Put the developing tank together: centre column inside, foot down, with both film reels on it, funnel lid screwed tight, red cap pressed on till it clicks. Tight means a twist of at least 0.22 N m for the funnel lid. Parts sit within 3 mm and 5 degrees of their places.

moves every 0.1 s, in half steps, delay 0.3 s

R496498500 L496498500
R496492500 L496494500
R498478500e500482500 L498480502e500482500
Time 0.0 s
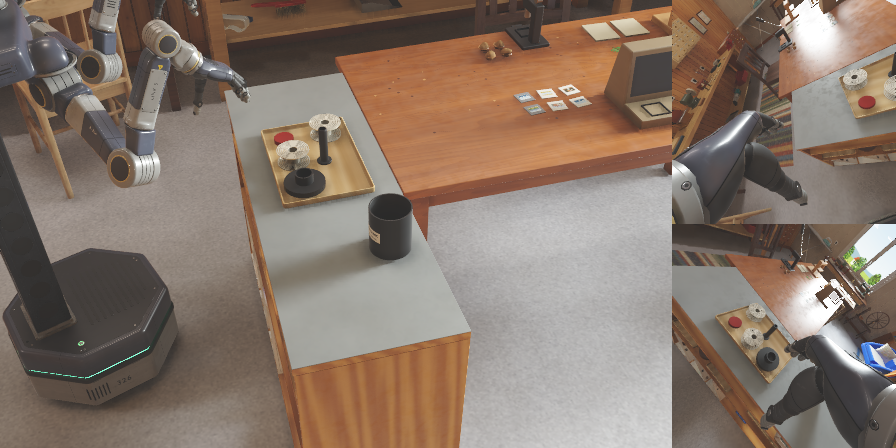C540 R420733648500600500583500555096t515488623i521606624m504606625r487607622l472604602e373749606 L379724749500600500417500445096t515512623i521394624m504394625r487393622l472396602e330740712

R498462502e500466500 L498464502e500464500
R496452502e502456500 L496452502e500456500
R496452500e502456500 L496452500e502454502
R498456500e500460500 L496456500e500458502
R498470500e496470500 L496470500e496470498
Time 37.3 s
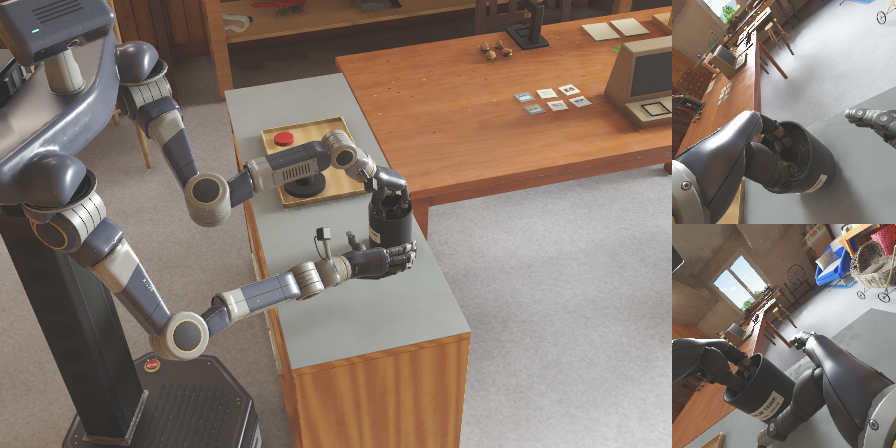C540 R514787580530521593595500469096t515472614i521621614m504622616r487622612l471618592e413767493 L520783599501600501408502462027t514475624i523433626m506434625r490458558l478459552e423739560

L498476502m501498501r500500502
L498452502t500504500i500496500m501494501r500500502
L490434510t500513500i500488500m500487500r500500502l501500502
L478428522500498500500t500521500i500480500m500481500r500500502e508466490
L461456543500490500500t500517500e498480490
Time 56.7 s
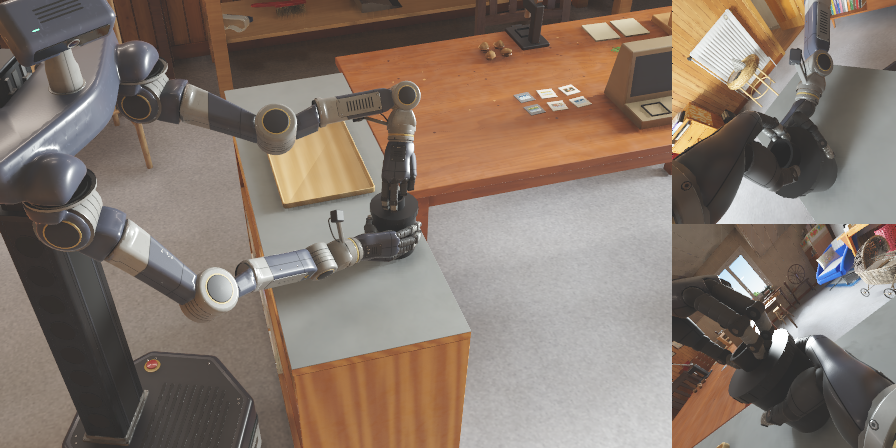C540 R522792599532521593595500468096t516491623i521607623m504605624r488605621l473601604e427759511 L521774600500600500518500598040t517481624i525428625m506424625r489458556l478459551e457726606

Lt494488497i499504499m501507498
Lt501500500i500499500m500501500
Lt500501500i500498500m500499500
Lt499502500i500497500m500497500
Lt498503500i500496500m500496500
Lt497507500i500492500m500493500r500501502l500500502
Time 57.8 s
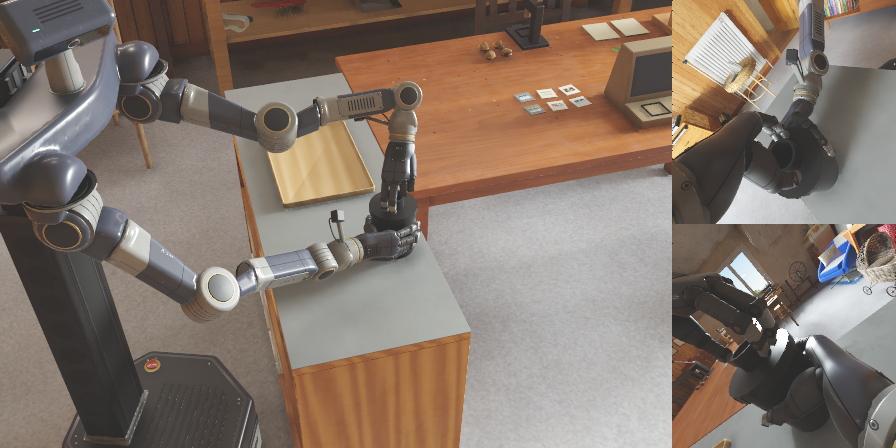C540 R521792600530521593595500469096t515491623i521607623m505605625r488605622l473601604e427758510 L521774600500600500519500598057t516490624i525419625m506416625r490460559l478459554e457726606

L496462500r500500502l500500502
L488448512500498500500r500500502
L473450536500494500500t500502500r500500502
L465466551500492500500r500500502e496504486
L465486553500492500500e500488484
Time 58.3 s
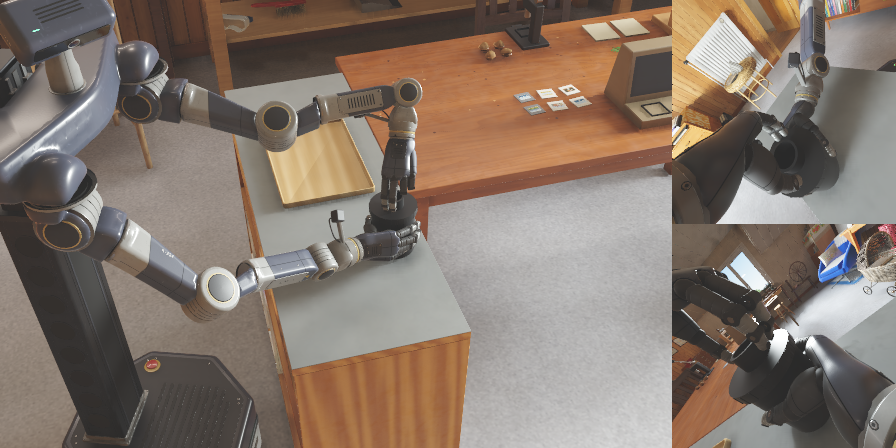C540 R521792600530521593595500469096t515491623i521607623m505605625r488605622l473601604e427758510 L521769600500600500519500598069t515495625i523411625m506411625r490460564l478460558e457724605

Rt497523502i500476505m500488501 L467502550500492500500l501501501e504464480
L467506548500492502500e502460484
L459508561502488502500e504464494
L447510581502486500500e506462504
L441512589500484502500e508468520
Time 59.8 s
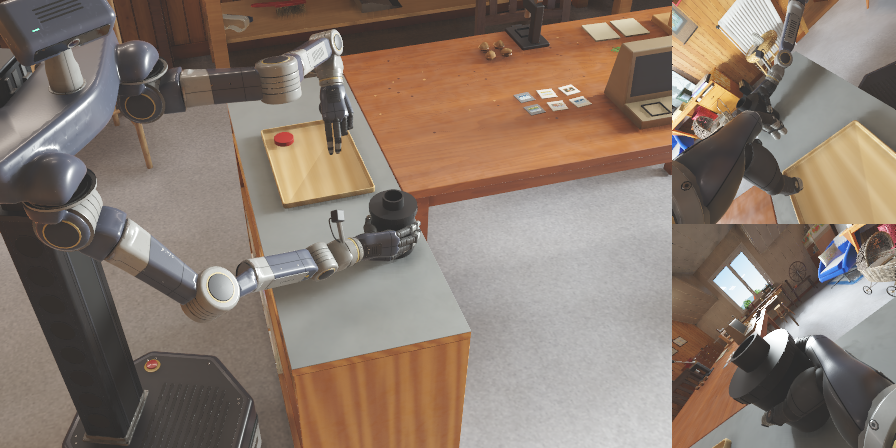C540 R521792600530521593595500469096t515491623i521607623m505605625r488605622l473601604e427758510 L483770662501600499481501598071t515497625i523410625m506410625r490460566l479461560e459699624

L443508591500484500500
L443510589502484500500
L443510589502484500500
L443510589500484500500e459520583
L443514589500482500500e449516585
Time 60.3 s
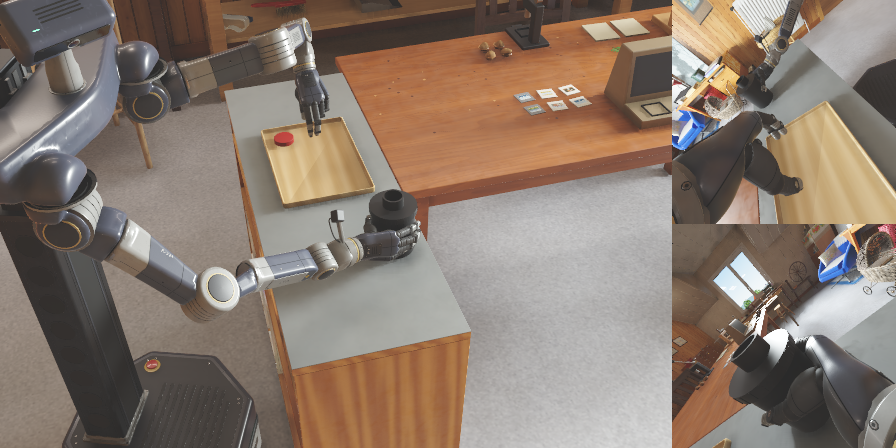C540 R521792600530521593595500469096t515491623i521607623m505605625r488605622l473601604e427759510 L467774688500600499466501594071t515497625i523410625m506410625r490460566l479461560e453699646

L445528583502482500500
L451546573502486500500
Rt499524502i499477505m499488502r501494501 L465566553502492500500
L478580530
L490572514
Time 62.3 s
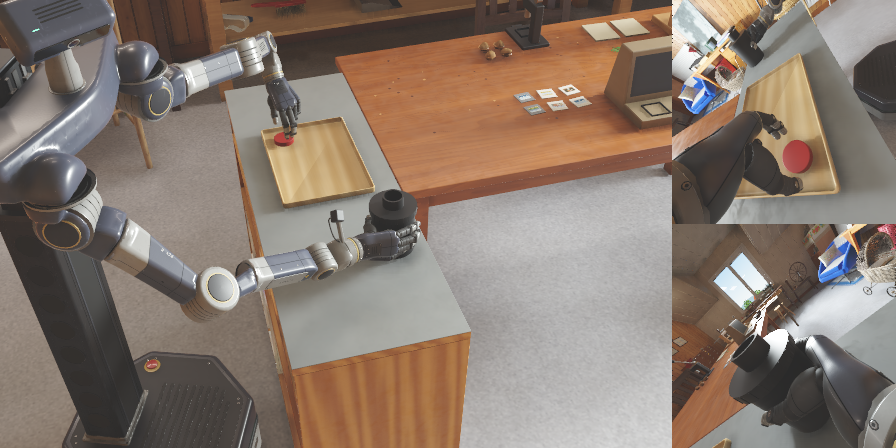C540 R521792600530521593595500469096t515491623i521607623m504605625r488605622l473601604e427759510 L448798718500600500449500586071t515497625i523410625m506410625r490460566l479461560e433719674

L502532492e490516504
L500536494
L498530496
L498516498
hold
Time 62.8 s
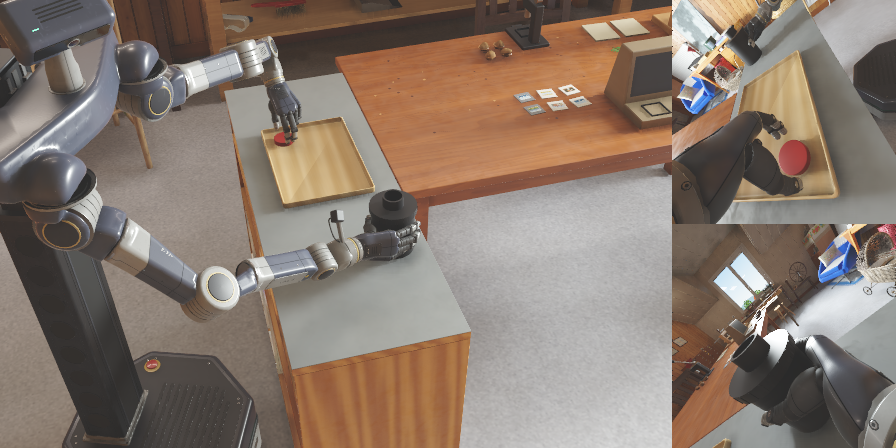C540 R521792600530521593595500469096t515491623i521607623m504605625r488605622l473601604e427758510 L449802717500600500449500586071t515497625i523410625m506410625r490460566l479461560e432720674

hold
Lt500497500i500506500m500504500
Lt500489500i500513500m500512500
Lt500489500i500513500m500512500
Lt500489500i500505500m500511500
Lt500502500i500499500m500502500
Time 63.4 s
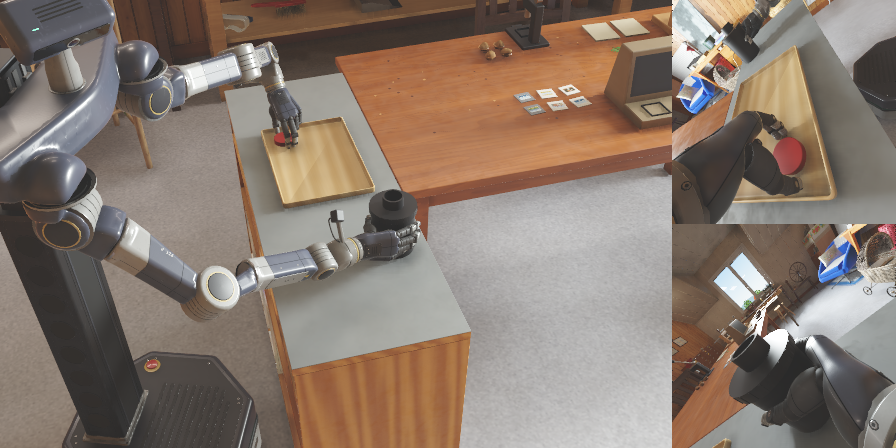C540 R521792600530521593595500469096t515491623i521607623m504605625r488605622l473601604e427758510 L449806717500600500449500586063t515493625i523416625m506415625r490460566l479461560e430723675

Lt501490499i500505500m500504499r500499499l500500499
Lt501477497i499512499m500510497r500500497l500500497
Lt502467493i499516498m500514496l501500497
Lr500500497
L498494498t503467492i499518496m499517495r500500497l501499497
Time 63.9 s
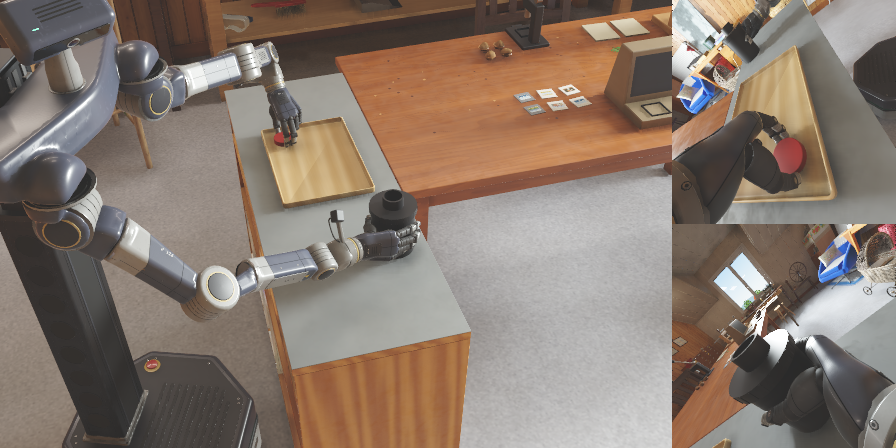C540 R521792600530521593595500469096t515491623i521607623m504605625r488605622l473601604e427758510 L449806717500600500449500586052t515489625i524421625m506421626r490460565l479461559e430723675

L498488498i498518497
L498468498r500500497l500500498
L498446496r500499497l500500498
L500422494
L502404492e526440486
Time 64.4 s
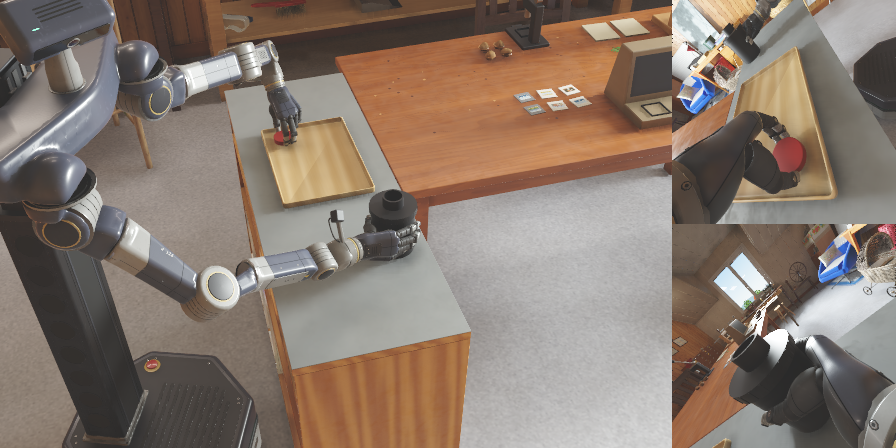C540 R521792600530521593595500469096t515491623i521607623m504605625r488605622l473601604e427758510 L449804717500600500449500586050t515487624i524422625m506422625r490460561l479460555e431722675

L508396482r500499498l500499498e530432478
L516400468e534434468
Rt498524502m501488501r500494501 L529414450
L541428433r499499499l500499499
L549448421
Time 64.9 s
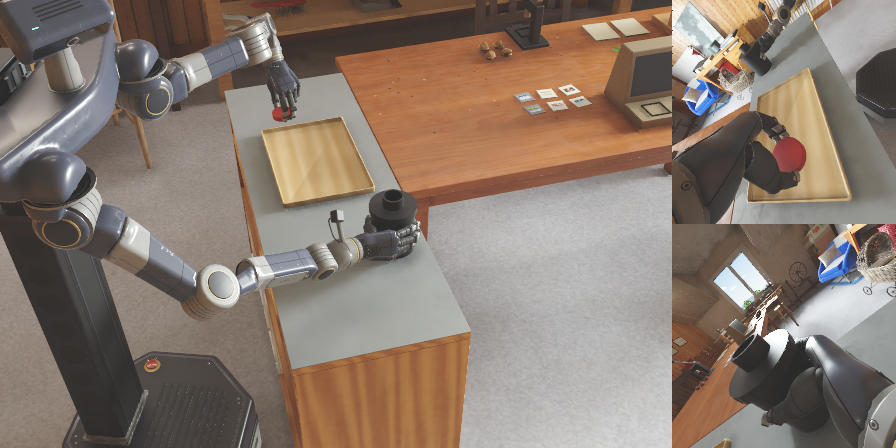C540 R521792600530521593595500469096t515491623i521607623m504605625r488605622l473601604e427758511 L451780715500600500449500586050t515487624i524422625m506422625r490459557l479460552e438708670

L553470413498500500500
L555484411e535476419
L557492411e527474422
L557496409
L557494409
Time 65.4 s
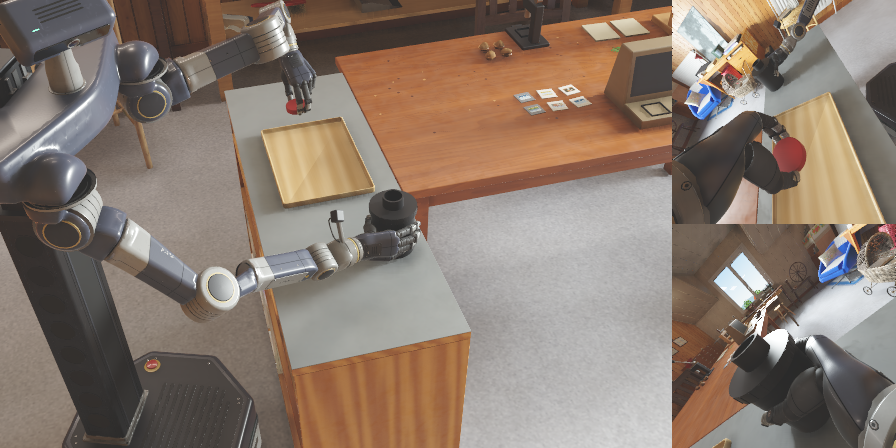C540 R521792600530521593595500469096t515491623i521607623m504605625r487605622l473601604e427759510 L464766695500600500449500586050t515487624i524422625m506422625r490458556l478459551e451695650

L557494409
L557494409e507484426
L555494409e501482428
L555494409e499490430
L557496407e497494434
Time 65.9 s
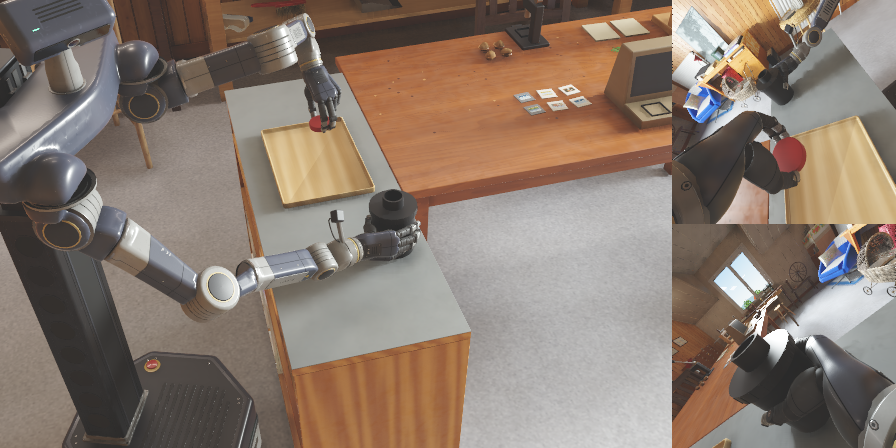C540 R521792600530521593595500469096t515491623i521607623m504605625r487605622l473601604e427758510 L480765670500600500449500586050t515487624i524422625m506422625r490458556l478459551e457690628

L557496409e493494438
L557494409e491496442
L557492409e491498446
L557494409e491500454
L557496409e491506458
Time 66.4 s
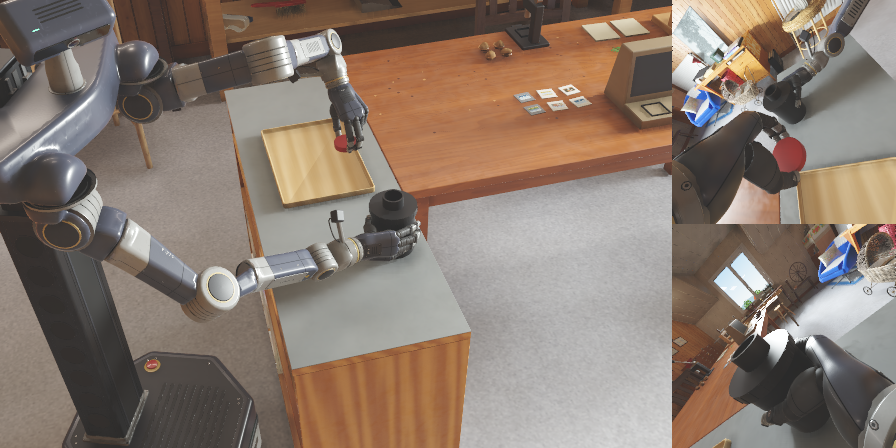C540 R521792600530521593595500469096t515491623i521607623m504605625r487605622l473601604e427759510 L498764643500600500449500586050t515487624i524422625m506422625r490458556l478459551e455686606

L557494409e491510460
L555494409e491510464
L553494413e496512474
L549494421t502468493m500516496r500499499e498516480
Rm500489501r501493502 L539496437e500514488
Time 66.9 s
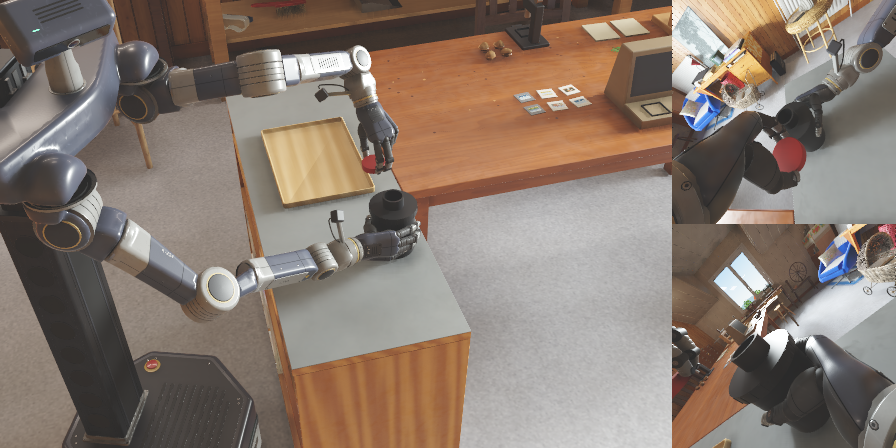C540 R521792600530521593595500469096t515491623i521607623m504605625r487605622l473601604e427758510 L513763620500600500449500586050t515487624i524422625m506422625r490458556l478459551e453687595

L525496456
L512498478
hold
hold
L496498500
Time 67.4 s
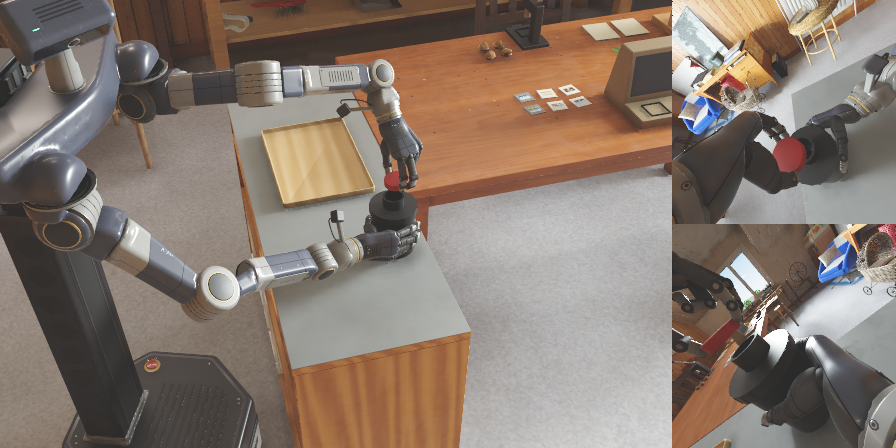C540 R521792600530521593595500469096t515491623i521607623m504605625r488605622l473601604e427758511 L524762603500600500449500586050t515487624i524422625m506422625r490457556l478459551e452689590

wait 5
L498498500
hold
hold
L488506488
L482514478
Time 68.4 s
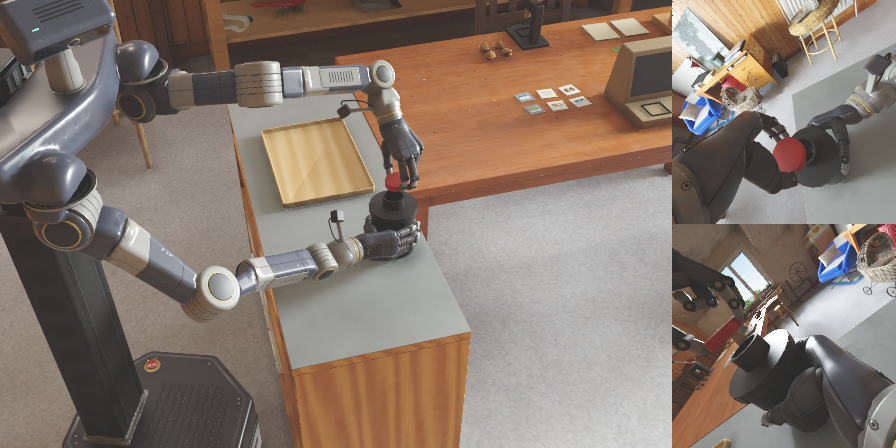C540 R521792600530521593595500469096t515491623i521607623m504605625r488605622l473601604e427758511 L525763603500600500449500586050t515487624i524422625m506422625r490457556l478459551e452689590

L484520480
L490522490
L496520496
L498514498
L498514500
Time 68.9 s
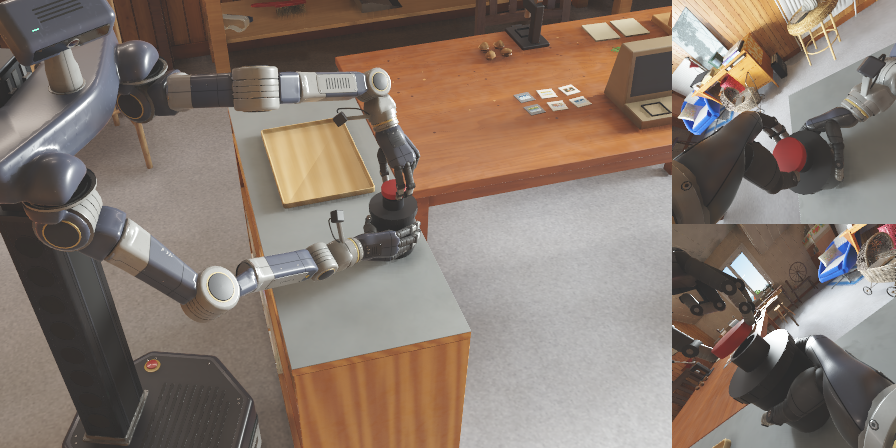C540 R521792600530521593595500469096t515491623i521607623m504605625r488605622l473601604e427758511 L522767600500600500449500586050t515487624i524422625m506422625r490457556l478459551e451691586

L498514500
L498514500
L496514500e504504508
L496520500
L498522502
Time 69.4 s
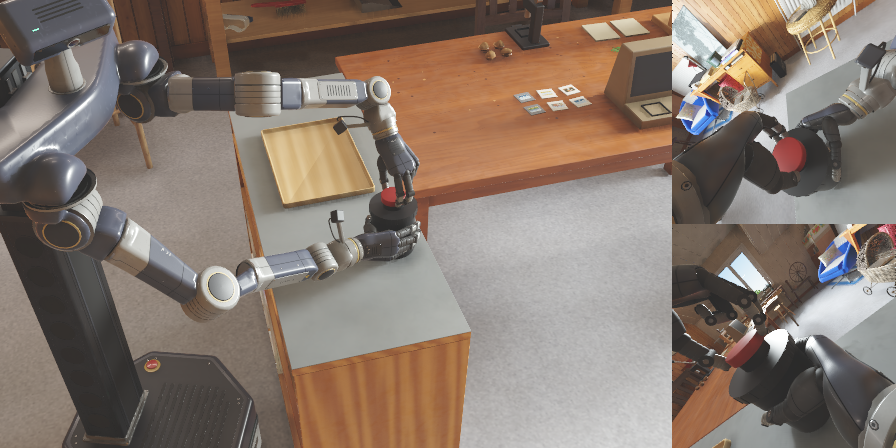C540 R521792600530521593595500469096t515491623i521607623m504605625r488605622l473601604e427758511 L522771600500600500449500586050t515487624i524422625m506422625r490457556l478459551e452693586

L498522502
Rt498524502i500476505r501494501 L496522502
Lt503466492m500516496
hold
Lt503465491i498518496m500517495
Lt503464491
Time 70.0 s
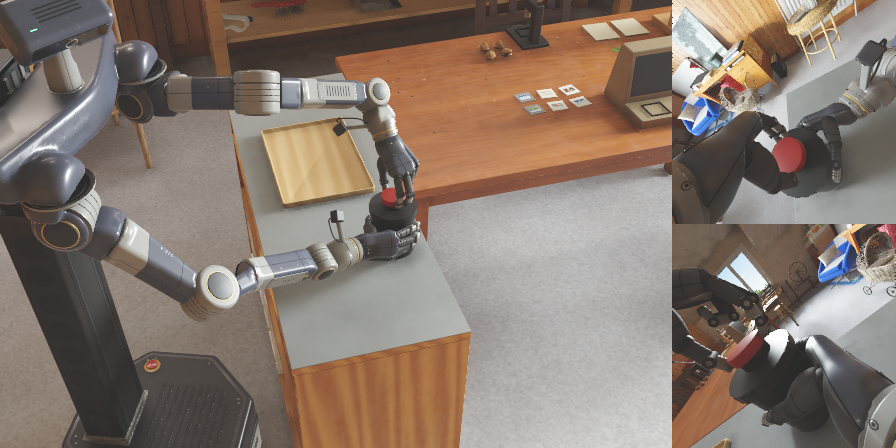C540 R521792600530521593595500469096t515491623i521607623m504606625r488605622l473601604e427758511 L522771600501600499449501586050t515488624i524423625m506424624r490457556l478459551e452693587

L496520502t503463490i498519496m499517495
L496514504t503461490m499517495
L496506504m499518495
L496498502
L496494502
L496494502t503463491m500517495
L496494502t503465492i499518497m500516495
hold
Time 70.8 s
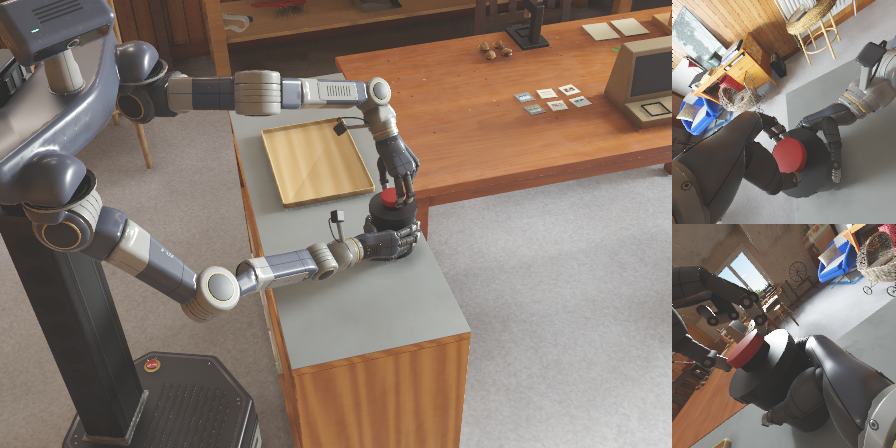C540 R521792600530521593595500469096t515491623i521607623m504605625r488605622l473601604e427758511 L522771600500600500449500586050t515488624i523423625m506424625r490457556l478459551e452693587

Lt502467493i499517497m500516496
Lt502468493m500515496
Lt502469494i498516497
Lt502470494
Lm500515496
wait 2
L496498500
Rt499518502i500482504m499492501r500495501 L496500500t502477496i499512498m500512497
Rt500506501i500494502m500497500r500498500l500501500 Lt500492499i500504499m500504499
Rt500499500i500501500m500501500r500501500 Lt500501500i500499500m500499500
Rt499498500i500502499m500502500r500502499l500502499 L496500500t500502500i500498500m500498500
Rt499497499i500502498m500503499r500503499l500503499 Lt500503500i500497500m500498500
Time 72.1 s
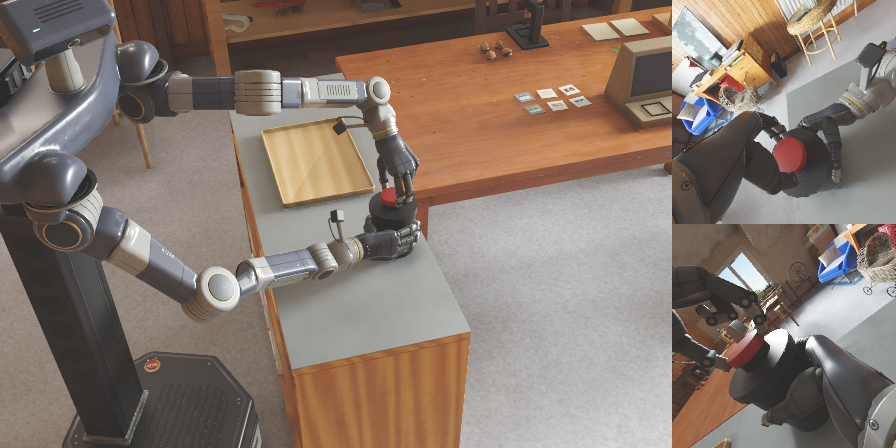C540 R521792600530521593595500469096t515491623i521608623m504606625r488605622l473602604e427758511 L522771600501600499449501586051t515488624i524422625m507422625r490457556l478459551e452692587

Rt500498500i500503498m500504498r500504498l500503498 Lt500504500i500497500m500497500
Rt500491495i500509494m500508495r500509495l501505496 Lt500507500i500491500m500491500r500502504l500501504
Ri500506496m500505497r500506497l500506496 Lt500505500i499494500m500491500r500501503l500501503
Rt500495497i500502499 Lt500502500m500495500r500502507l501502506
Ri500497502 L498498498t500499500r500501504l501500503
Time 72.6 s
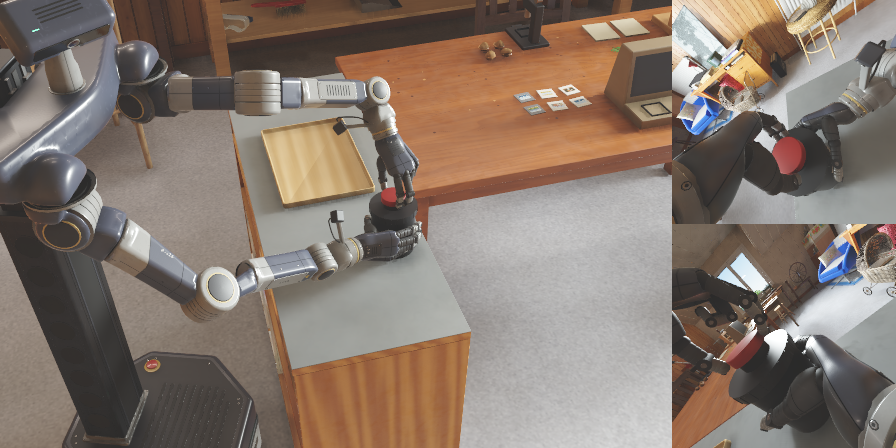C540 R521792600530521593595500469096t515486622i522612620m504610623r488610620l473603603e427758511 L522771600500600500449500586059t515492624i524418625m507418625r490457556l478459551e452692587

R494496496t500499499i500502499m500505496r500505496l499508494 L498494498t500503500i500496500m500497500l500500503
R490494478t500491494i500508494m500510492r500510492l498512490 L498476500r500500502l500500502
R481488452t501491494m500509493r500508494 L492456500r500500502
R471482426t499494495r500506496l499507494 L472440500r500500502e484462488
R467474410t500498498 L450432503i500499500r500500502l501500501e472446480
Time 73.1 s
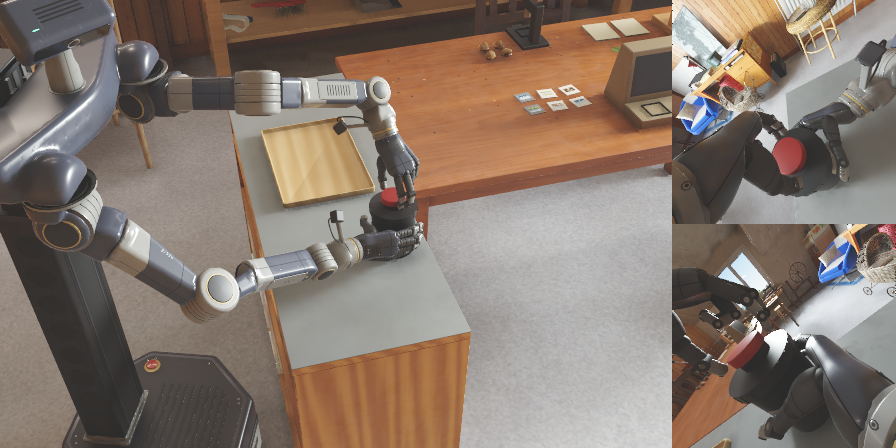C540 R521792599530521593595500469096t515478618i522617617m504617619r488617615l473611597e427759510 L522770600500600500449500586072t515497624i523410625m507410626r490460563l478460557e452692587

R465464410r500501499 L436436507
R465460418 L432448509e470474466
R473466438 L446462509e478498466
R481474460 L464474505e488512474
R490486482 L482488502e496512486
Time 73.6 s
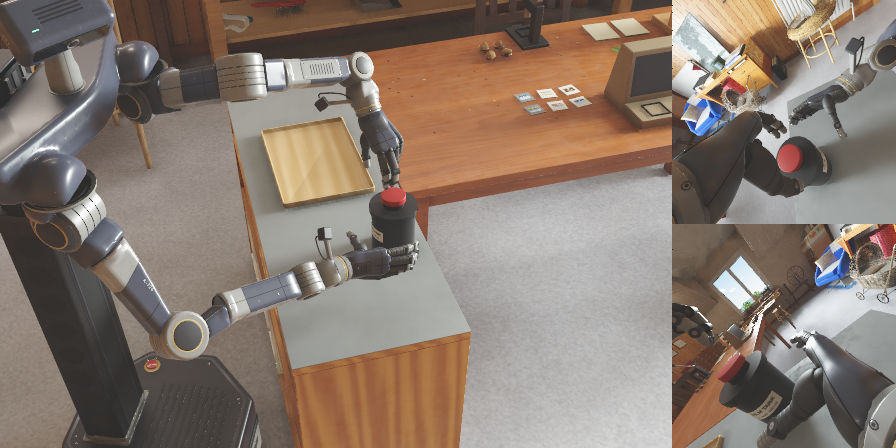C540 R513785575531521593595500469096t515470612i522624612m504624613r488625610l471619590e410769490 L509753601501600500449501586076t515499624i524408625m507408625r490460566l479460559e443680580

hold
L498500502l500501501
hold
R498496502
hold
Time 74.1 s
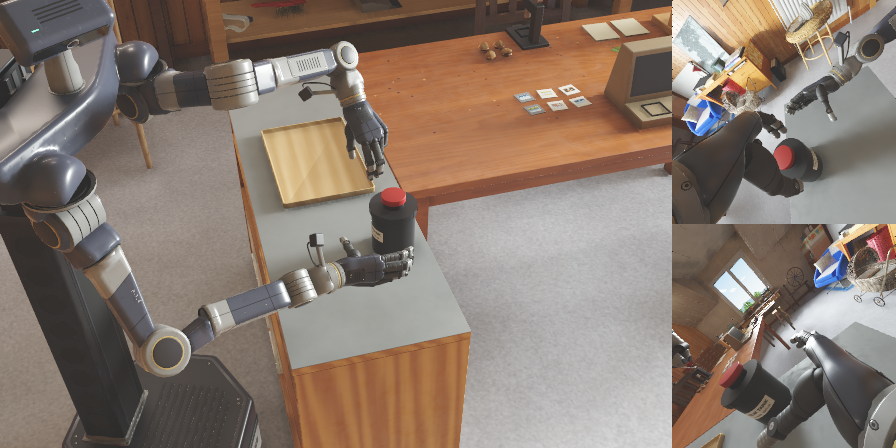C540 R511782569530521593595500469096t515470612i522624612m504624613r488625610l471619590e406769487 L505750602500600500449500586076t515499624i524408625m507408625r490460566l479461559e441681576

hold
hold
hold
hold
hold
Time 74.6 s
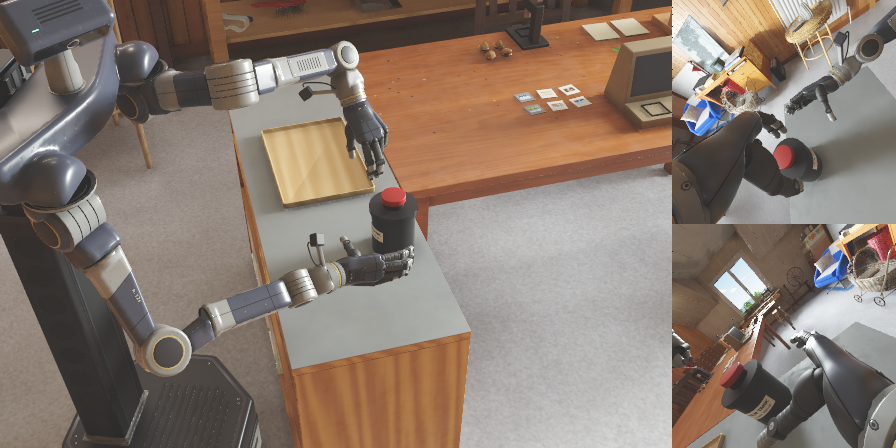C540 R511782569530521593595500469096t515470612i522624612m504624613r488625610l471619590e406769487 L505750602500600500449500586076t515499624i524408625m507408625r490460566l479461560e441681576

hold
hold
hold
hold
hold
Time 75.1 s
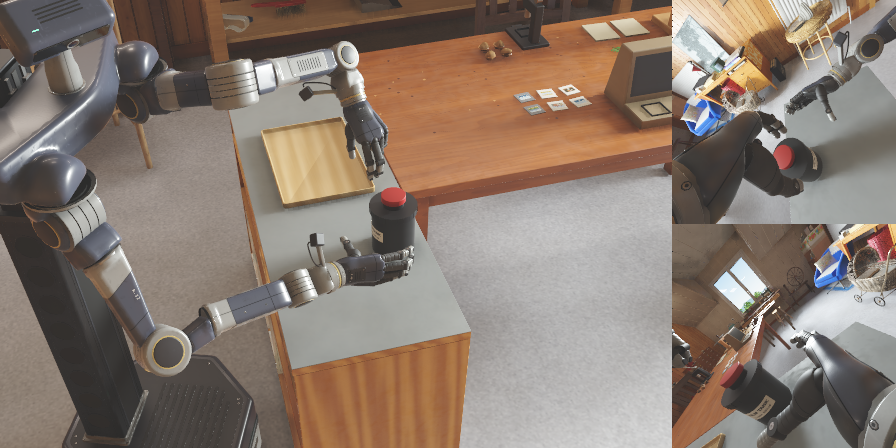C540 R511782569530521593595500469096t515470612i522624612m504624613r488625610l471619590e406769487 L505750602500600500449500586076t515499624i524408625m507408625r490460566l479461560e441681576

done
